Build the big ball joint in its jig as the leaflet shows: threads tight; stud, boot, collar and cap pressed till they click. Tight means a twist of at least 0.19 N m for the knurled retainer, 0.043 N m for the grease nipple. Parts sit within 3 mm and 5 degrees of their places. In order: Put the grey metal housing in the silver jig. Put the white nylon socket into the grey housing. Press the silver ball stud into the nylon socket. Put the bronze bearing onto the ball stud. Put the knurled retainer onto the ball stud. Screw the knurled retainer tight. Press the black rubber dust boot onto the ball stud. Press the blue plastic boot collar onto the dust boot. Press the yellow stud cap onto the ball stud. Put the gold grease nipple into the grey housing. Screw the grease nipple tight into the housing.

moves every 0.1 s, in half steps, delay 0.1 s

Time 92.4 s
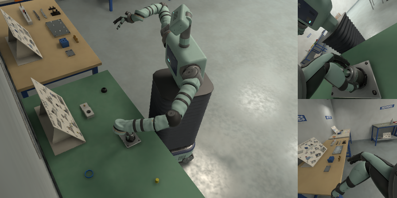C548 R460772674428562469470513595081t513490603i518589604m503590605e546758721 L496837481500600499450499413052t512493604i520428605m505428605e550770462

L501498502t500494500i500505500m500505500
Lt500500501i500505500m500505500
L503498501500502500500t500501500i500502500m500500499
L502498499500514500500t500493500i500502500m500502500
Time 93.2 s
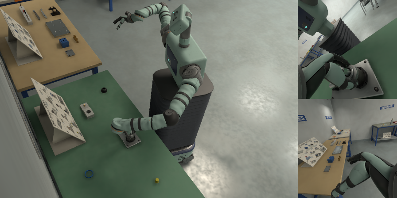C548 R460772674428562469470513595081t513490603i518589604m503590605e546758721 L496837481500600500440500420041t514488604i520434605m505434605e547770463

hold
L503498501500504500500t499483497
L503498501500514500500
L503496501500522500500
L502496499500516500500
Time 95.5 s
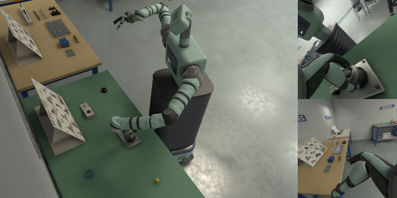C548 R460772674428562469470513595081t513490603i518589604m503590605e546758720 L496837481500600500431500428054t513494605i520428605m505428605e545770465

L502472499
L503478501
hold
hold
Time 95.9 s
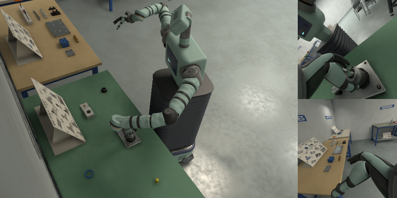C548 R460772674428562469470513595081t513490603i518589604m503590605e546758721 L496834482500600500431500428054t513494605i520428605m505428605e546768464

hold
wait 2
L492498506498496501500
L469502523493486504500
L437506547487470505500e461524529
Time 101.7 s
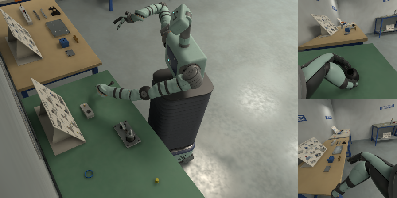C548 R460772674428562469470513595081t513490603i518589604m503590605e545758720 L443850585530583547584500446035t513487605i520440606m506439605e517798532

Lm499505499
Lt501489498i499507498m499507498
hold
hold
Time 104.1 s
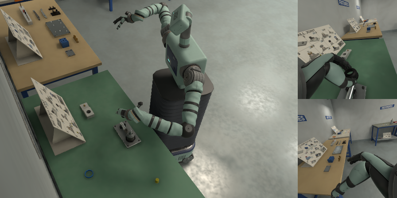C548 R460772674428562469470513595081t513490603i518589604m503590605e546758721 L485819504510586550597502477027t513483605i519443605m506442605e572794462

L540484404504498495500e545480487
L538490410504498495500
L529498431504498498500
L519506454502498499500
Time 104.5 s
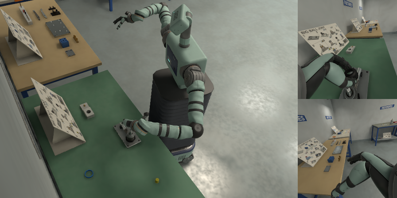C548 R460771674428562469470513595081t513490603i518589604m503590605e545758721 L494817485511583554598500479027t513482605i519443605m506442605e583789459

L510504477502498499500
Lt500494499i500503500m500503499
hold
hold
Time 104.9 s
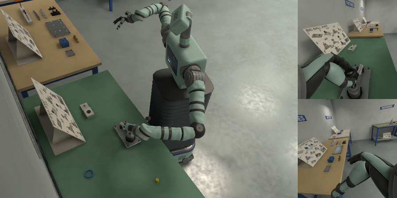C548 R460771674428562469470513595081t513490603i518589604m503590605e545758720 L495818481511583555598500480027t513482605i520443605m506442605e585789459

hold
hold
L501498502
hold
L501498502
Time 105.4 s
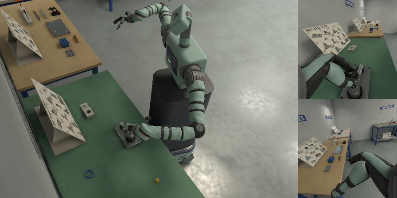C548 R460771674428562469470513595081t513490603i518589604m503590605e545758720 L495818481511583555598500480028t513483605i520443606m506442605e585789459

hold
hold
L500510500
L500526500503498501500
L501538502
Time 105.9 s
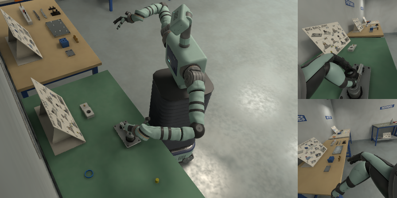C548 R460771674428562469470513595081t513490603i518589604m503590605e545758720 L495821481511583555598500480028t513483605i520443606m506442605e585790459

L503544501
L503538501
L503526501
L503512501
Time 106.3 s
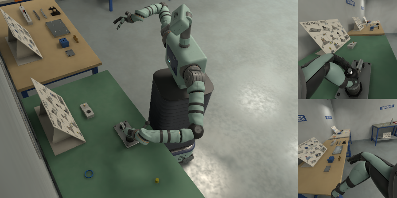C548 R460771674428562469470513595081t513490603i518589604m503590605e545758720 L495830481510582556598501481029t513484605i520443606m506441605e585795461

hold
hold
hold
L500502500t501486497i499506498m499506497
L501506502t502485497
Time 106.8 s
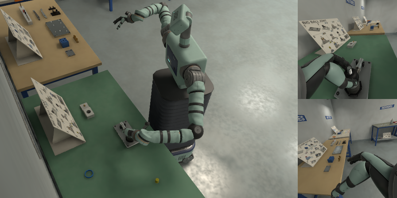C548 R460771674428562469470513595081t513490603i518589604m503590605e545758720 L495831481510582556598501481032t512486605i520442606m506440606e585796462

L501508502m500507497
L501510502
L503510501m500508498
L503510501t500485497
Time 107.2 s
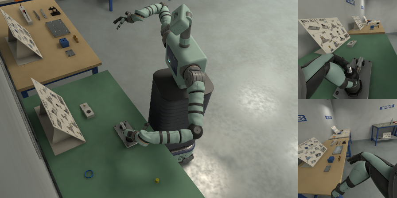C548 R460771674428562469470513595081t513490603i518589604m503590605e545758720 L495833481510582556598501481032t513485605i520442605m506440605e585797462

L503514501t500483497i499508498m499509498
L503516501t500481496i499509498
L503516501t500479495m499510497
Li499510498
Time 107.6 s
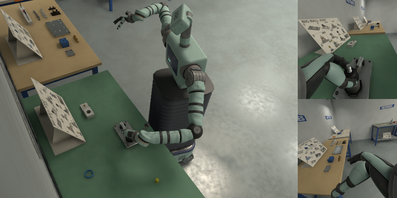C548 R461772675428562469470513595081t513490603i518589604m503590605e545758720 L495834481509582556598502481032t514486605i521442605m506440605e584798463

Lm499509498
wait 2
L504518500
L504520500
hold
L504520500
hold
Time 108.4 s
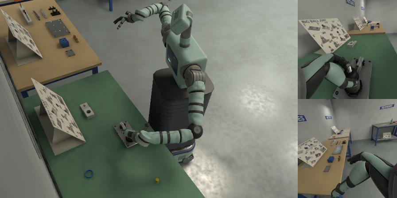C548 R461772675428562469470513595081t513490603i518589604m503590605e545758720 L495834481509582556598503481032t515485604i521442606m506440604e584798463

hold
L504522500
L504526500
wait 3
L504516500
L504508500
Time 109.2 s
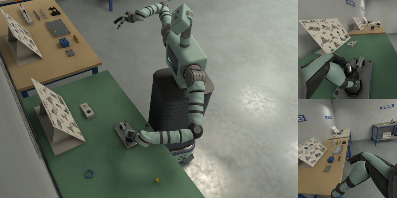C548 R461772675428562469470513595081t513490603i518589604m503590605e545758720 L495834481508582556598503481032t515485604i521442606m506440604e584798463

L504500500
L504492500
L503486501
L503482501
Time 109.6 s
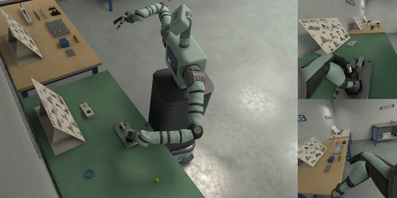C548 R460772674428562469470513595081t513490603i518589604m503590605e545758720 L495833481510582556598501481031t513485604i521442606m505439605e585797462

L503484501t502486498i498507498m500508498
hold
hold
hold
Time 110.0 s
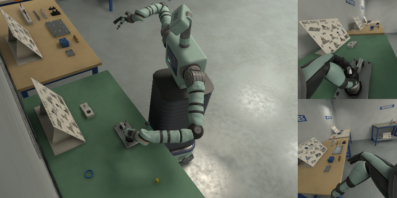C548 R460771674428562469470513595081t513490603i518589604m503590605e545758720 L495831481510582556598501481032t513485605i520442606m505440605e585796462

L502500499499498503500
L503502501499496507500
L503504501
L503506501499498503500
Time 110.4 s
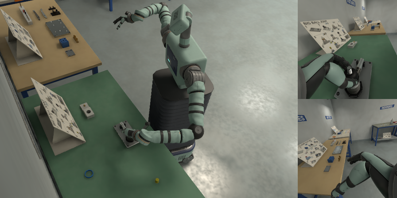C548 R460771674428562469470513595081t513490603i518589604m503590605e545758720 L495831481507583556598503482032t514485605i520442605m505440605e586797462

L503508501
L501510502
L501510502
L503510501t501484497
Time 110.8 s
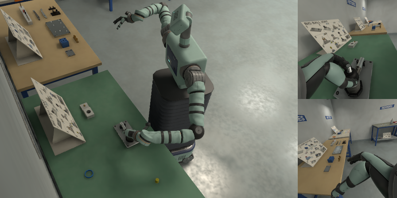C548 R460771674428562469470513595081t513490603i518589604m503590605e545758720 L495833481506583556598504483032t514485605i520442605m505440605e587798463

L503514501t501482496i499508498m500509497
L503518501t500480496i499509498
Lt500479495m499510497
Lt499479495i498510497m499509498
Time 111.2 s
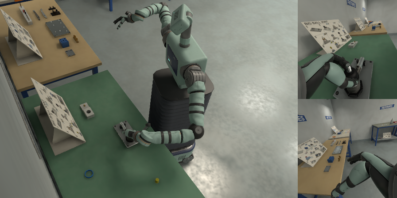C548 R461771674428562469470513595081t513490603i518589604m503590605e545758720 L495834481505583556598505483032t515486605i521442605m506440604e586799463

hold
hold
L504518500
L504520500
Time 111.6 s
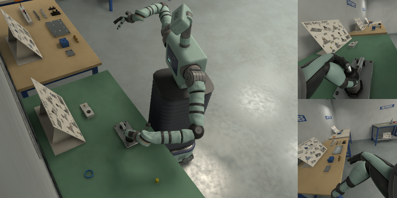C548 R461772675428562469470513595081t513490603i518589604m503590605e545758720 L495834481505583556598506483032t515485605i521442605m506440604e586799463

L503522501
hold
hold
hold
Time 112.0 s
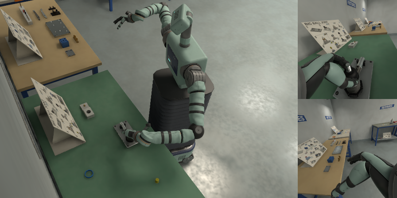C548 R461772675428562469470513595081t513490603i518589604m503590605e545758720 L495834481504583556598506483032t515485605i521442605m506440604e586799464

L504524500
L504526500
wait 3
L503516501
L503508501
L503500501
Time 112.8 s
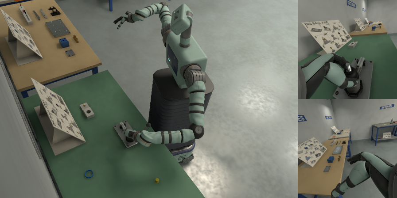C548 R461772675428562469470513595081t513490603i518589604m503590605e545758720 L495834481504583556598506483032t515485604i521442605m506440604e587799464

L503494501
L503486501
L503482501
L503486501t501486498i499507499m500508498
